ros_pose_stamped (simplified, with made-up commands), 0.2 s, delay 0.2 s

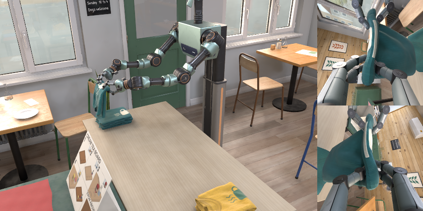R 805 -67 304, 72 65 -26, 35 0 94, 3, tips 0 -8 142, 12 12 146, -12 11 145. L 806 54 305, 72 -64 -27, -34 0 -94, 4, tips 0 8 142, 12 -13 146, -12 -13 146. Base. Camera 1249 1835 1035, -38 -82 -43, -90 44 -4
right_pose: {position: {x: 0.8052, y: -0.0675, z: 0.3038}, orientation: {x: 0.407, y: 0.683, z: 0.580, w: 0.180}}
right_gripper: {position: 0.0032}
right_thumb: {thumb_x: 0.0000, thumb_y: -0.0084, thumb_z: 0.1424}
right_index: {index_x: 0.0115, index_y: 0.0124, index_z: 0.1458}
right_middle: {middle_x: -0.0115, middle_y: 0.0113, middle_z: 0.1453}
left_pose: {position: {x: 0.8063, y: 0.0537, z: 0.3055}, orientation: {x: -0.405, y: 0.684, z: -0.577, w: 0.184}}
left_gripper: {position: 0.0038}
left_thumb: {thumb_x: 0.0000, thumb_y: 0.0076, thumb_z: 0.1422}
left_index: {index_x: 0.0115, index_y: -0.0132, index_z: 0.1456}
left_middle: {middle_x: -0.0115, middle_y: -0.0132, middle_z: 0.1457}
base: {forward: 0.0000, left: 0.0000, turn_left: 0.000}

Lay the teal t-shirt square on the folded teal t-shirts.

right_pose: {position: {x: 0.8042, y: -0.0656, z: 0.3047}, orientation: {x: 0.406, y: 0.683, z: 0.579, w: 0.182}}
right_gripper: {position: 0.0000}
right_thumb: {thumb_x: 0.0000, thumb_y: 0.0077, thumb_z: 0.1339}
right_index: {index_x: 0.0115, index_y: -0.0037, index_z: 0.1383}
right_middle: {middle_x: -0.0115, middle_y: -0.0036, middle_z: 0.1390}
left_pose: {position: {x: 0.8052, y: 0.0557, z: 0.3060}, orientation: {x: -0.405, y: 0.683, z: -0.579, w: 0.184}}
left_gripper: {position: 0.0000}
left_thumb: {thumb_x: 0.0000, thumb_y: -0.0082, thumb_z: 0.1338}
left_index: {index_x: 0.0115, index_y: 0.0022, index_z: 0.1390}
left_middle: {middle_x: -0.0115, middle_y: 0.0024, middle_z: 0.1389}
base: {forward: 0.0116, left: -0.0260, turn_left: 0.000}
